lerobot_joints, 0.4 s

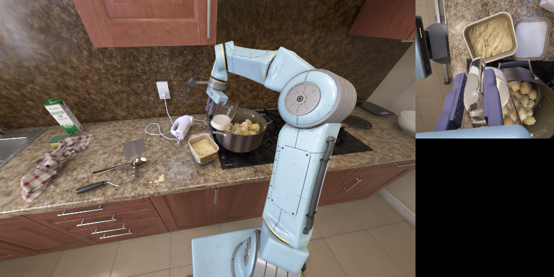R joints 29 23 49 78 -31 102 63, 534 91 1216, -7 31 -95, 98 22 0, 22. Torso joints 509. Base. Head -9 41. Camera 23 172 1504, 74 -11 -66, -15 -99 0
{"j1.pos": 29.1, "j2.pos": 23.5, "j3.pos": 49.5, "j4.pos": 78.0, "j5.pos": -30.7, "j6.pos": 101.6, "j7.pos": 63.2, "grip.pos": 30, "t1.pos": 508.7, "forward.pos": 0.0, "left.pos": 0.0, "turn_left.pos": 0.0, "pan.pos": -8.6, "tilt.pos": 41.3}

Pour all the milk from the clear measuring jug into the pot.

{"j1.pos": 30.9, "j2.pos": 34.5, "j3.pos": 51.2, "j4.pos": 63.6, "j5.pos": -29.6, "j6.pos": 111.5, "j7.pos": 56.9, "grip.pos": 0, "t1.pos": 509.5, "forward.pos": 0.0, "left.pos": 0.0, "turn_left.pos": 0.0, "pan.pos": -8.7, "tilt.pos": 41.3}
